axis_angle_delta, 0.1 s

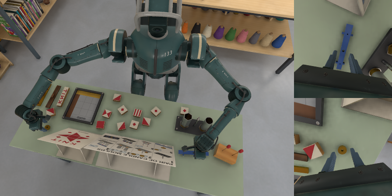R 451 -639 828, 1 0 -100, 95 31 1, 46. L 522 259 831, 0 0 -100, -100 -2 0, 38. Base. Camera 763 22 1890, -46 -5 -88, -9 100 -1

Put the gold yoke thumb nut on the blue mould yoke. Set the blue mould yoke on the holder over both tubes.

right position: -0.1 -0.2 -2.5; rotation: 0.02 0.00 -1.00 3.9
left position: 0.0 -0.2 -2.8; rotation: -0.08 -0.75 0.65 0.4
base: 0.0 0.0 0.0
